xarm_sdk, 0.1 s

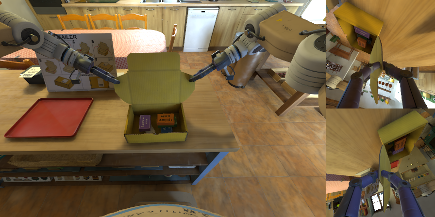R 543 -124 178, -5 78 -62, -90 24 37, 0, tips 0 -7 146, 0 7 146. L 529 195 178, 3 -78 -63, 87 34 -37, 0, tips 0 7 145, 0 -6 146. Base. Head 0 48. Camera 105 1 483, 66 0 -75, 0 -100 0
right.set_servo_cartesian([543.5, -123.9, 178.4, 149.1, 43.8, -127.4])
right.set_gripper_position(0)
right.move_thumb(0.0, -6.6, 145.7)
right.move_index(0.0, 6.7, 146.2)
left.set_servo_cartesian([528.5, 195.5, 178.4, -149.4, 43.3, 133.3])
left.set_gripper_position(0)
left.move_thumb(0.0, 6.9, 145.3)
left.move_index(0.0, -6.3, 145.9)
base.move(0.0, 0.0, 0.0)
head.move(0.0, 48.1)

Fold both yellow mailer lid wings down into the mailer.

right.set_servo_cartesian([543.5, -123.8, 178.8, 150.3, 42.6, -128.6])
right.move_thumb(0.0, 22.0, 126.6)
right.move_index(0.0, -32.2, 116.4)
left.set_servo_cartesian([527.1, 195.4, 179.6, -150.3, 41.9, 134.7])
left.move_thumb(0.0, -21.1, 127.4)
left.move_index(0.0, 33.6, 116.1)
base.move(0.1, -0.1, 0.0)
